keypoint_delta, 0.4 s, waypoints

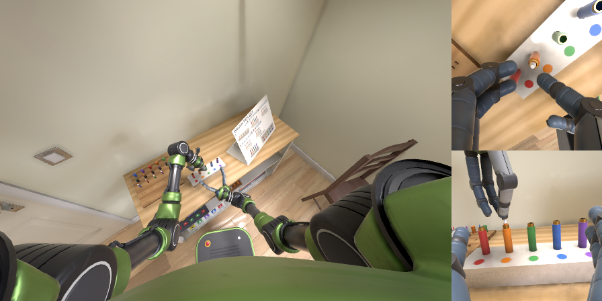R -82 841 360, -58 -26 77, 80 0 60, 126, tips 0 -75 146, 12 74 147, -12 74 147. L -173 816 395, -10 99 13, 97 13 -22, 22, tips 0 20 145, 12 -19 147, -12 -19 147. Base. Camera 939, 0 84 54, 100 0 0

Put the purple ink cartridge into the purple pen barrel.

R500500500t500500500i500500500m500500500 L343502517506500498497503460t500500500i500500500m500500500 B500500500
